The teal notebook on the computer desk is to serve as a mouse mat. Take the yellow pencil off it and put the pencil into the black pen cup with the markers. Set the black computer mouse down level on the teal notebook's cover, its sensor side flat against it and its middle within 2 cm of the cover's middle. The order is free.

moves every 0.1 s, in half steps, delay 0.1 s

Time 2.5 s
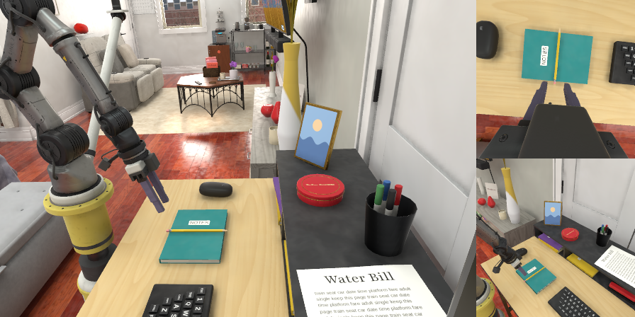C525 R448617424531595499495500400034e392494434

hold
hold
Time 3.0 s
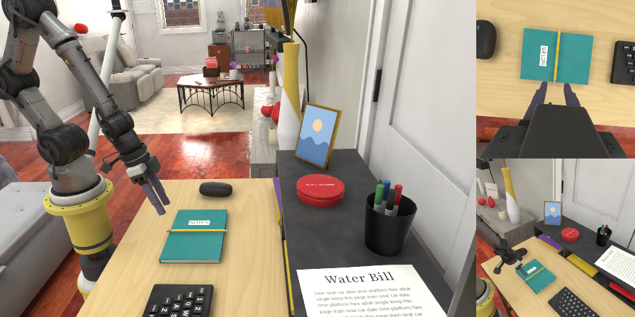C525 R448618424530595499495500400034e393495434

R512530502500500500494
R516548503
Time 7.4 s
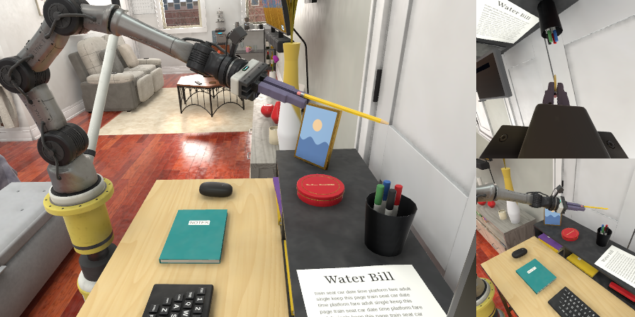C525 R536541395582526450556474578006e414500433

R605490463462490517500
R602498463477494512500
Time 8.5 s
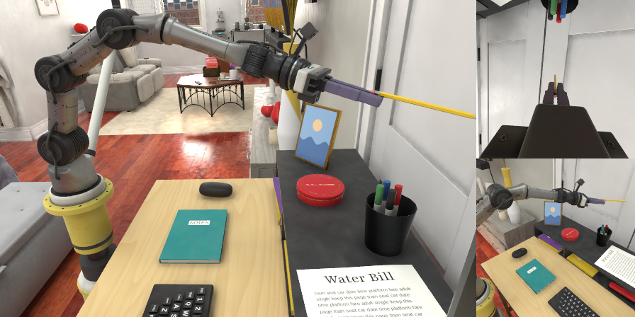C525 R562540385583523449552502586006e440507427

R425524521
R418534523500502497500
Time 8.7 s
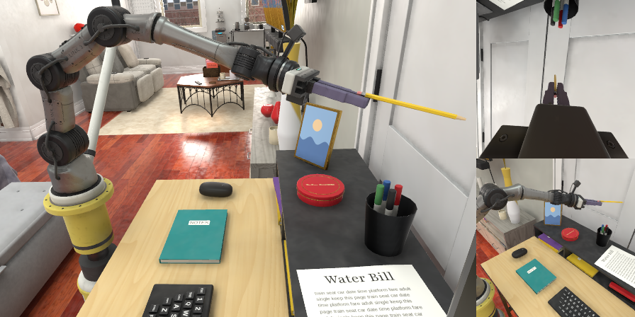C525 R556542387583522449552502586006e435506429

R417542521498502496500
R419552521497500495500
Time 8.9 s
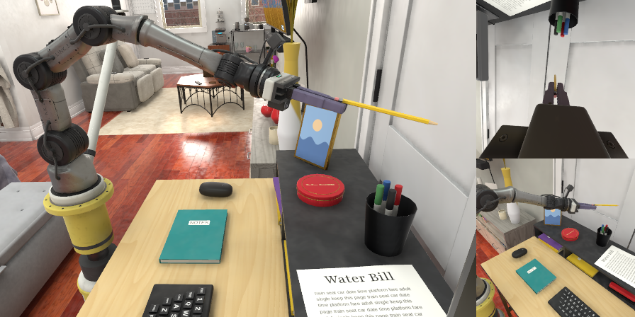C525 R547545390583521449552502585006e427505430

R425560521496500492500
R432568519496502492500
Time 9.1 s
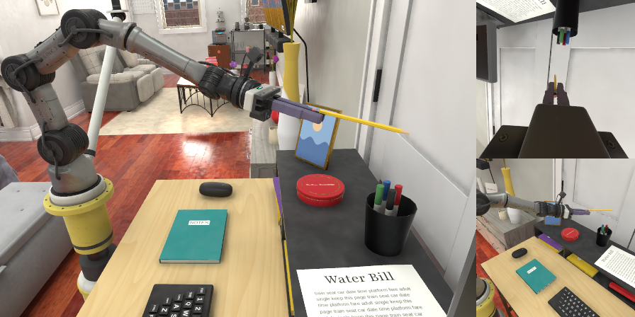C525 R538551392584519449552502585006e420507431

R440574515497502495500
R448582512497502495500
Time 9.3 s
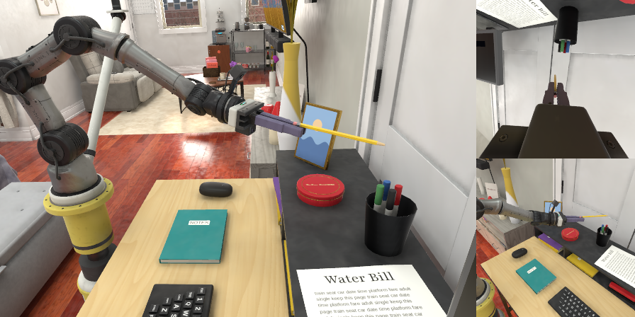C525 R530558394584515448552501585006e415510432

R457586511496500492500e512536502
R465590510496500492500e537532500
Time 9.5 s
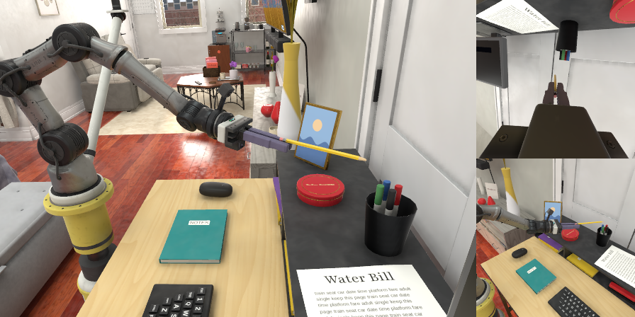C525 R524567395584513447553501585006e414514433

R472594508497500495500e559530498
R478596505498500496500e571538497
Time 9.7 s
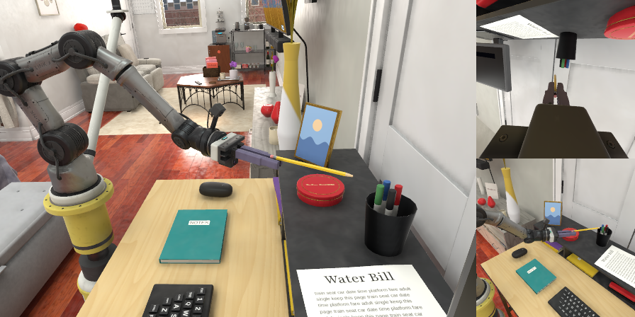C525 R520577397585509448553500585006e418517433

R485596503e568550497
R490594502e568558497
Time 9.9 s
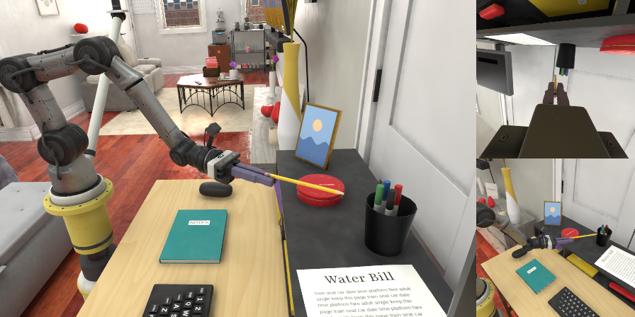C525 R517588397585507447553500585006e425521433

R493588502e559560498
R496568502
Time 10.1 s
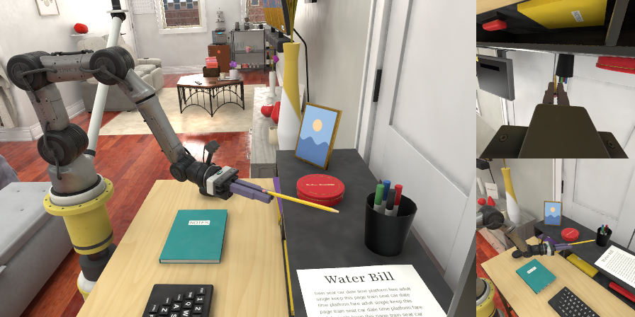C525 R516598397585507447553500585006e433528432

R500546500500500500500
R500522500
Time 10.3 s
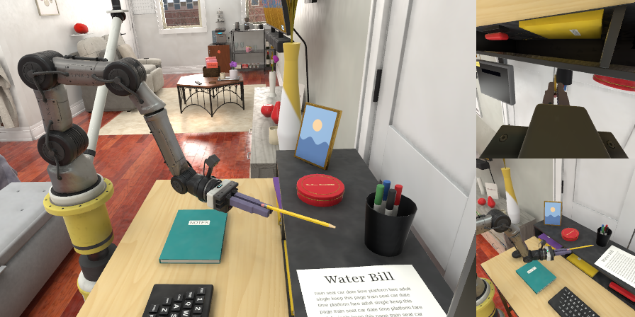C525 R516606398585507447553500585006e437533432

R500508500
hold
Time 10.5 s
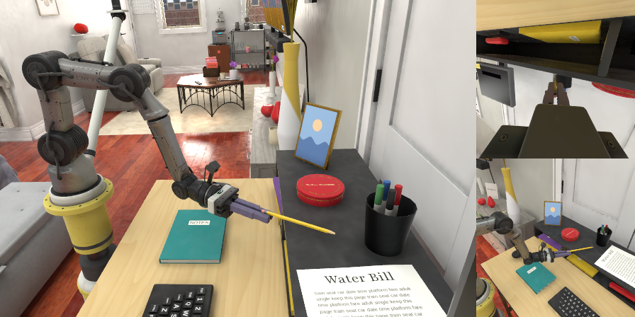C525 R516609398585507447553500585006e439536432

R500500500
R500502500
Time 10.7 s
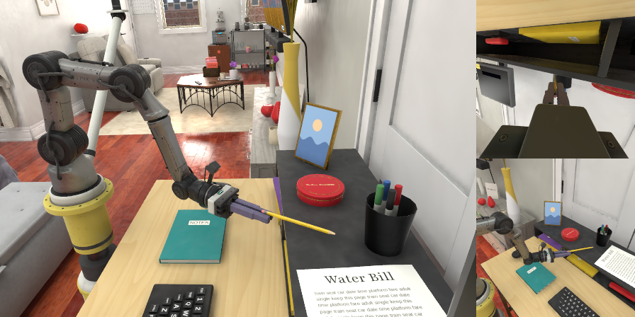C525 R516609398585507447553500585006e439536432

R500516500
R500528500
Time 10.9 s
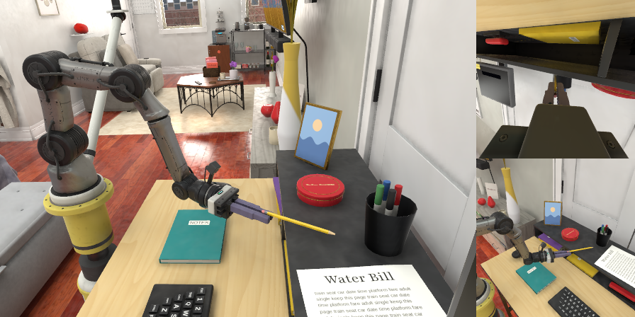C525 R516610398585507447553500585006e439536432

R500528500
R500520500498500499518
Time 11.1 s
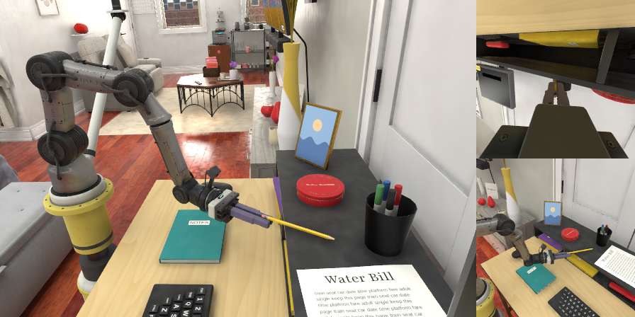C525 R516613398585507447553500585006e440539432

hold
R500502500
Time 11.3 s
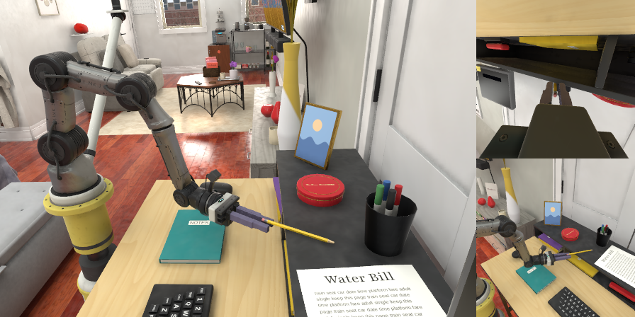C525 R516615398585506447553500585020e442541432

hold
R500502500502500501500
R500500500505500507500
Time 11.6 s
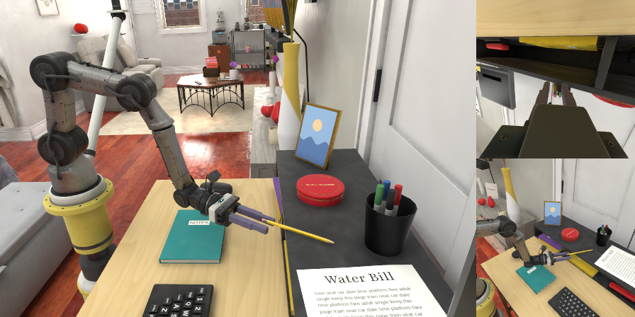C525 R516615398585506447553500585024e442542432

R501500498510500513500
R503498497516500524500
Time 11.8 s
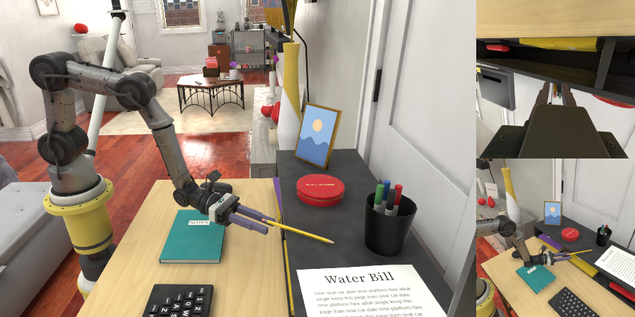C525 R516615398585509447553500585024e441540432

R503500497523500538500
R503498497528502544500
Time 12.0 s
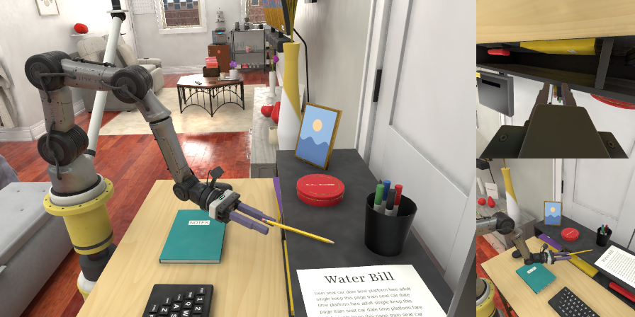C525 R516615397583519448553500585024e439535431

R501498498531502547500
R501500498530500549500
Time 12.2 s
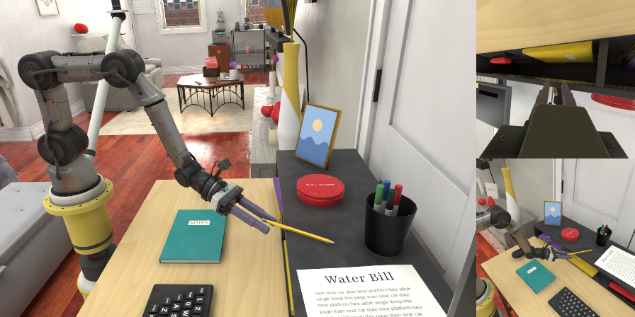C525 R516615397578538451553500585024e437525431

R498500499528500547500
R500500503524500536500
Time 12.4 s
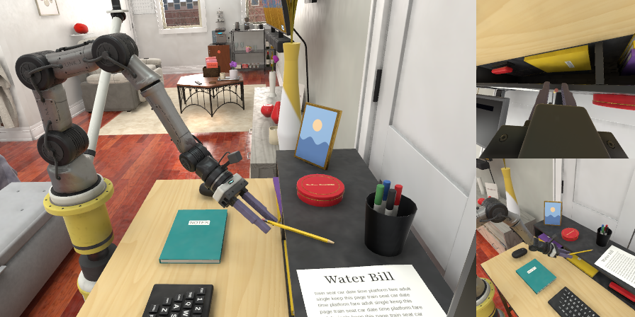C525 R517615397569557456554500584024e435517429

R502500501516498524500
R500500500511498517500
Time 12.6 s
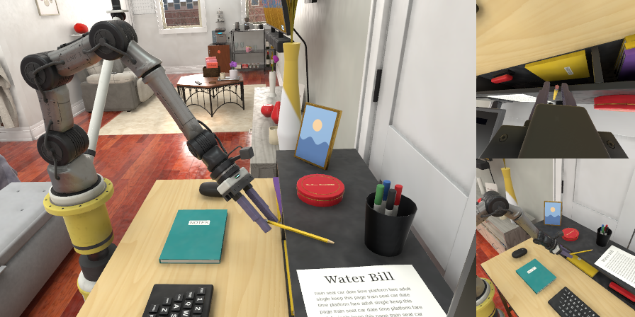C525 R517615397560570462554500584024e437511427

R500500500511500517500
R501500498511500517500
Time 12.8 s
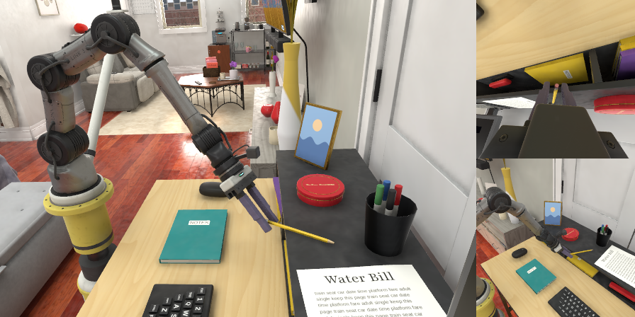C525 R517615397555576466553500585024e439508426

R501498498510500516500
R501498498507500514500
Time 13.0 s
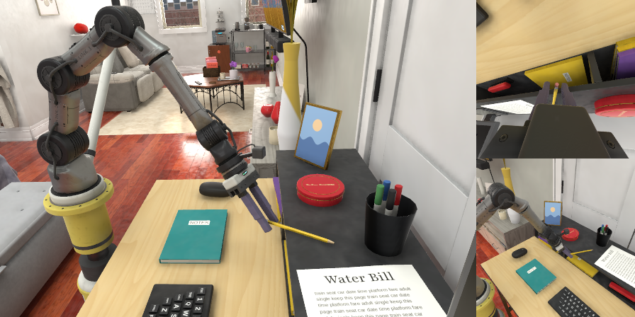C525 R517615397550581469553500585024e443505424

R503498500507500511500
R503496497505502509500
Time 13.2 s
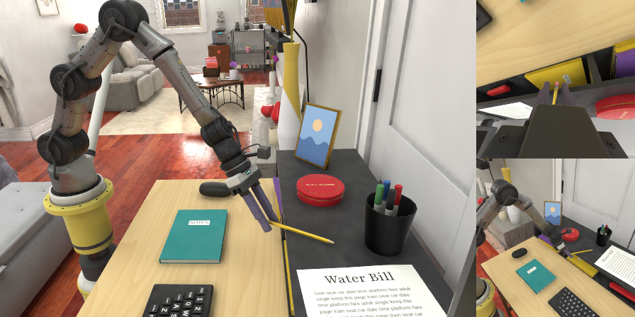C525 R517615397545585472553500585024e446503423

R501498498507500511500
R501498498507500511500
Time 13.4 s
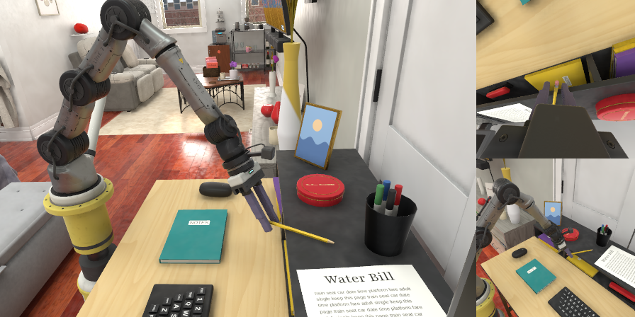C525 R517615397542587473554500584024e447503423

R501498498507500511500
R502498501507500511500
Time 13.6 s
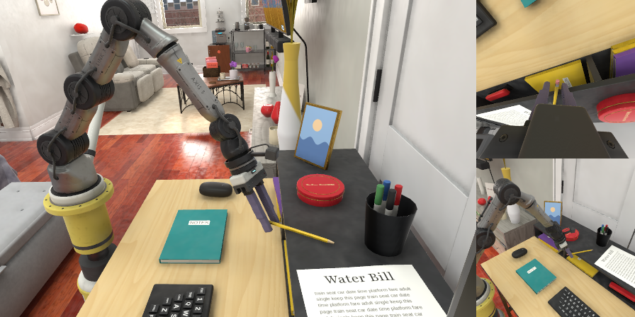C525 R517614396538589476554500584024e447503422

R502500501508500512500
R499500502508498512500
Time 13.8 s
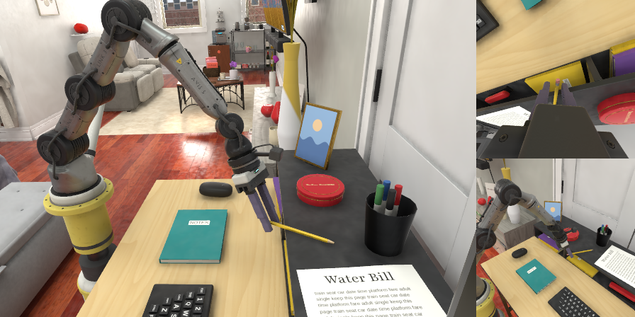C525 R517614396534591478554501584024e448503421

R499500502505498507500
hold
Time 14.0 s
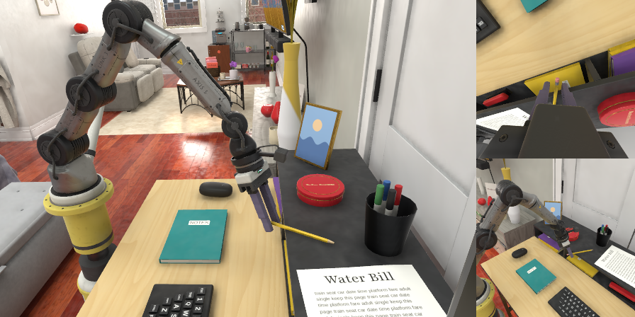C525 R517614397530594481553500585024e448504421

hold
R500500500500500500476
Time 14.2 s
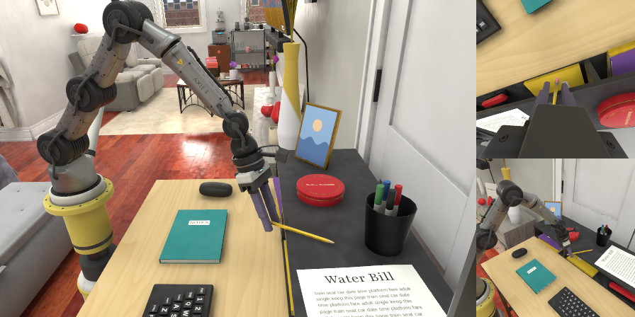C525 R517614397529594482553500585024e448504420

hold
hold
